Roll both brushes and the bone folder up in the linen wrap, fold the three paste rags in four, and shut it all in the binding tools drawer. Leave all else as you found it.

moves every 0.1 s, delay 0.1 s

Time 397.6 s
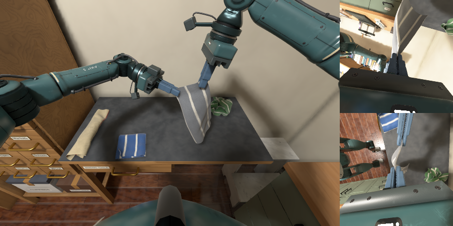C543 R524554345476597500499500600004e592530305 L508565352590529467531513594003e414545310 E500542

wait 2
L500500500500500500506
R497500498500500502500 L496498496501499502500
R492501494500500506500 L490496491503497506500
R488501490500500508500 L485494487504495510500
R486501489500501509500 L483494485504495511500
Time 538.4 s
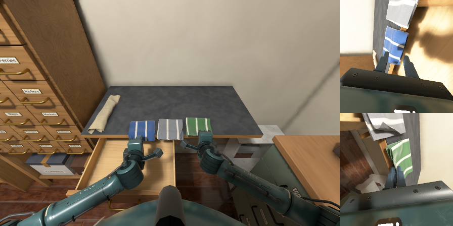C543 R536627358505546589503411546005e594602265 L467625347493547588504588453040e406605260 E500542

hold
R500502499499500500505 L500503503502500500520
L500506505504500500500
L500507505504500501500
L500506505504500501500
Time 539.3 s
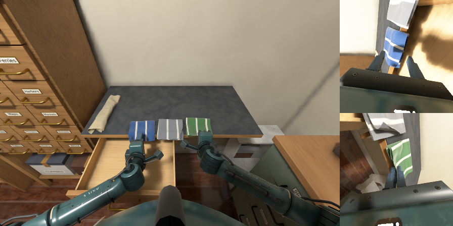C543 R536627358505546588503411546005e594602265 L467628350492538592503592462060e408606259 E500542

L500503507503500500500
L499503509
L499502511
L499502511
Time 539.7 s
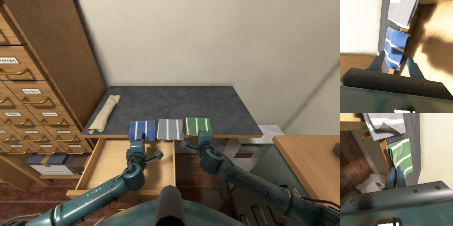C543 R536627358505546588503411546005e594602265 L466630353492534594503594466060e409606259 E500542

L499502510
L499503509
L499503510
L499502510
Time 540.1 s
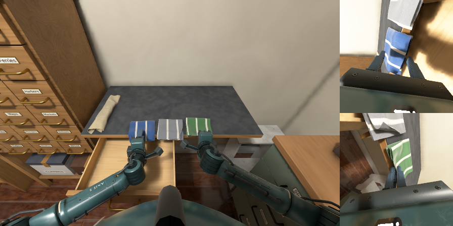C543 R536627358505546588503411546005e594602265 L466631358492534594503594466060e410606262 E500542

L499498506
L500494501
L500492499
L501492498
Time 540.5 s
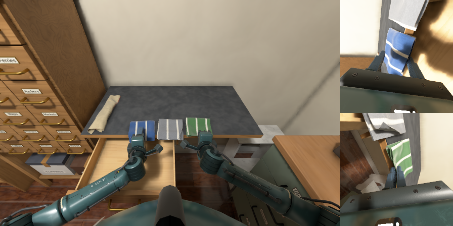C543 R536627358505546588503411546005e594602265 L466630360492534594503594466060e410606263 E500542

L500493497
L500494497
L500494497
L500494497
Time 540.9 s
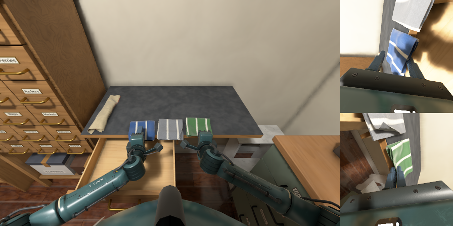C543 R536627358505546588503411546005e594602265 L466627359492534594503594466060e410606263 E500542

L500496498
hold
L500500500
hold
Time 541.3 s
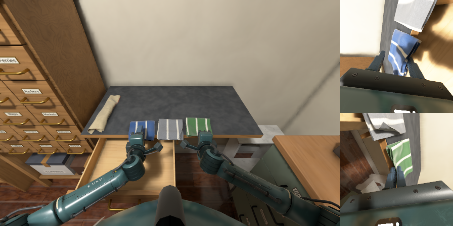C543 R536627358505546588503411546005e594602265 L466625358492534594503594466060e409605263 E500542

hold
L500500500500500500495
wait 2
L500500500500500500495
hold
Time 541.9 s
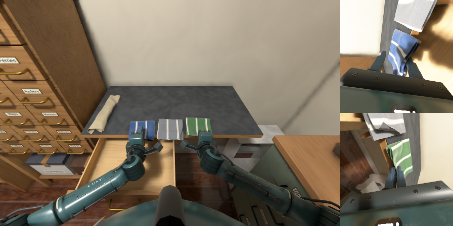C543 R536627358505546588503411546005e594602265 L466625358492534594503594466055e409605263 E500542

L500501500500500500495
hold
L500500500500500500495
hold
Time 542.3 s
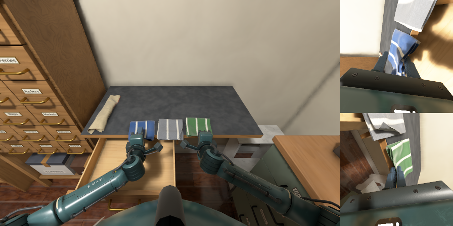C543 R536627358505546588503411546005e594602265 L466625358492534594503594466045e409605263 E500542

L500500500500500500495
hold
L500500500500500500495
hold
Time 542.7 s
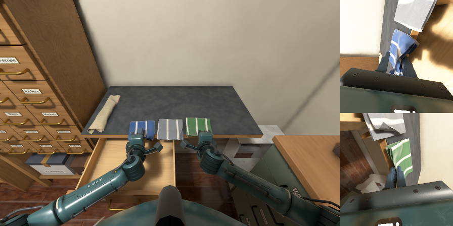C543 R536627358505546588503411546005e594602265 L466625358492534594503594466035e409605263 E500542

L500500500500500500495
hold
L500500500500500500495
hold
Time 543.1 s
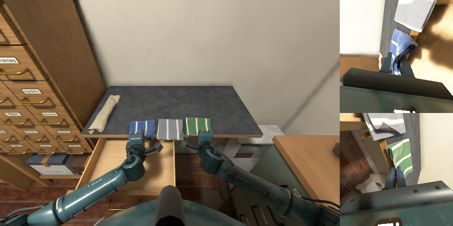C543 R536627358505546588503411546005e594602265 L466625358492534594503594466025e409605263 E500542

L500500500500500500495
hold
L500500500500500500495
hold
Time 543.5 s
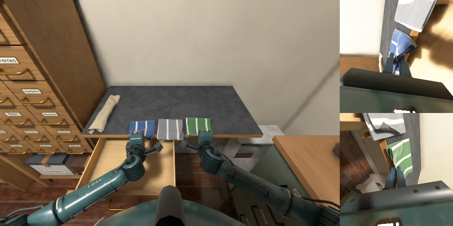C543 R536627358505546588503411546005e594602265 L466625358492534594503594466015e409605263 E500542

L500500500500500500497
hold
L500500500500500500497
hold
